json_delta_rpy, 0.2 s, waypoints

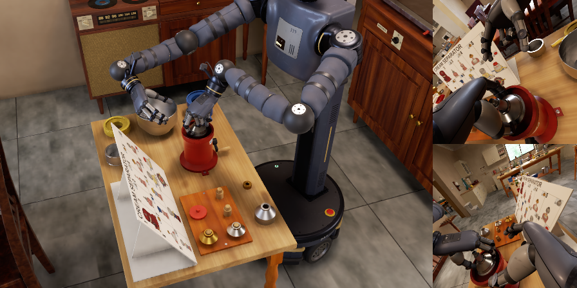R 610 -46 222, -66 56 -50, 65 76 0, 89, tips 15 -5 124, 23 99 125, 6 99 125, -10 40 66, -21 39 59. L 529 25 158, 1 4 -100, -100 0 -1, 51, tips 15 -14 124, 24 -80 125, 6 -79 125, -10 -42 56, -22 -42 51. Base. Camera 1229 1145 1228, -43 -62 -66, -82 57 0

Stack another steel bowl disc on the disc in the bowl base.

{"right": {"position": {"x": -0.1, "y": 0.2, "z": 0.2}, "thumb": {"thumb_x": -0.2, "thumb_y": 0.5, "thumb_z": -0.4}, "index": {"index_x": 0.1, "index_y": 0.3, "index_z": 0.6}, "middle": {"middle_x": 0.1, "middle_y": -0.2, "middle_z": 0.0}, "ring": {"ring_x": -0.1, "ring_y": 0.1, "ring_z": -0.8}, "little": {"little_x": 0.3, "little_y": 0.1, "little_z": -0.4}}, "left": {"position": {"x": 0.0, "y": 0.3, "z": -0.3}, "rotation": {"roll": -0.1, "pitch": -0.3, "yaw": -0.1}, "grip": 0.62, "thumb": {"thumb_x": 0.5, "thumb_y": 5.3, "thumb_z": 0.1}, "index": {"index_x": 0.2, "index_y": -5.1, "index_z": 0.6}, "middle": {"middle_x": 0.0, "middle_y": -4.6, "middle_z": 0.2}, "ring": {"ring_x": -0.2, "ring_y": -0.2, "ring_z": -0.1}, "little": {"little_x": 0.4, "little_y": 0.0, "little_z": -0.1}}, "base": {"forward": -0.2, "left": 0.0, "turn_left": 0.0}}
